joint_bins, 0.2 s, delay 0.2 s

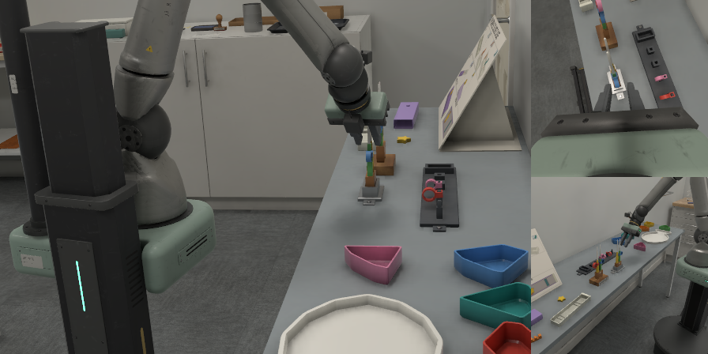R joints 76 14 11 130 -117 -37 -120, 332 -337 141, 63 0 -78, 2 -100 1, 28. Torso joints 471. Base. Camera -1138 -810 582, 86 41 -31, 41 -91 -7

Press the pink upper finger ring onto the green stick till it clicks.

127 129 129 134 158 148 124 64 128 128 128 128
